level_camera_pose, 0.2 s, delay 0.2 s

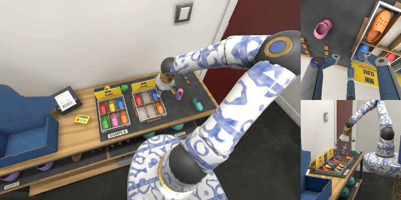R 65 631 500, -4 94 33, -100 -2 -9, 40, tips 0 -28 147, 24 14 147, -24 14 147. Base. Head -17 56. Camera 732, 0 83 56, 100 0 0
R516658375496594533400498491040t500500500i500500500m500500500 B500500500 E500500

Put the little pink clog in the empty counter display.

R531659379499596529423518438040
